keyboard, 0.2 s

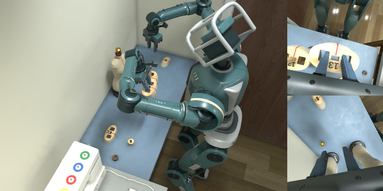R 55 1275 1388, 1 100 1, 71 0 -70, 38. L 32 1240 1062, 39 91 -13, -32 0 -95, 29. Base. Camera 1567, 0 78 63, 100 0 0

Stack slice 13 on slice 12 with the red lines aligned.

L> a1 r38 w27 e1 x29
